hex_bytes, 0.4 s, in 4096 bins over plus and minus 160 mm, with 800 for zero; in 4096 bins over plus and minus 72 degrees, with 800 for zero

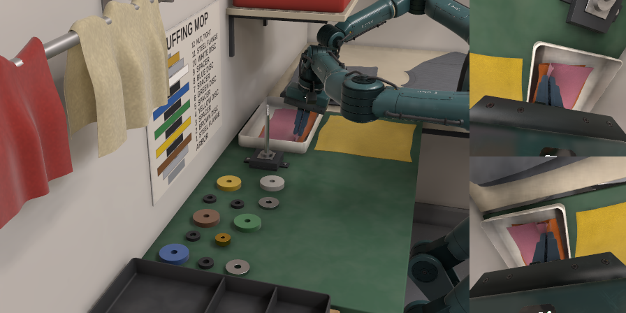R 219 655 1668, -21 98 6, 93 22 -29, 2. L 165 658 1482, -19 98 6, -93 -20 31, 2. Base. Camera 700, -1 44 90, 100 1 0

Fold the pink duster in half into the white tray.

800800800800800800CCB7FF802806800800800CCC800800800
